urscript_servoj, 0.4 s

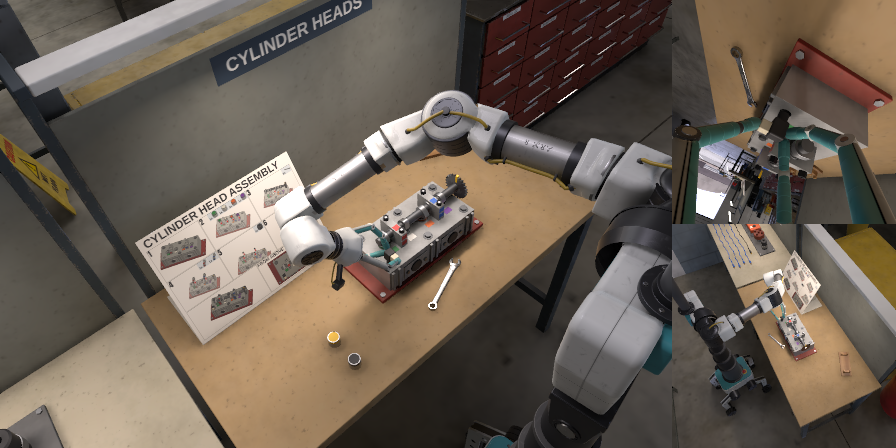R joints 94 0 -121 64 -89 106 -110, 516 -91 965, -10 -70 -71, 99 -16 1, 25, tips 0 -40 200, 8 4 200, -6 4 200. Torso joints 442. Base. Camera 7 499 1952, 50 -44 -75, -74 -67 -10
servoj([1.6328, 0.0020, -2.1115, 1.1165, -1.5501, 1.8488, -1.9204])
rq_move(219)
set_thumb([0.000, -0.040, 0.200])
set_index([0.008, 0.004, 0.200])
set_middle([-0.006, 0.004, 0.200])
set_torso([0.442])
set_base([0.000, 0.000, 0.0000])

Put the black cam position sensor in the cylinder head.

servoj([1.6097, -0.0042, -2.1182, 1.0997, -1.5596, 1.8324, -1.9083])
rq_move(240)
set_thumb([0.000, -0.033, 0.199])
set_index([0.007, -0.001, 0.199])
set_middle([-0.006, -0.001, 0.199])
set_base([0.000, 0.000, -0.0001])
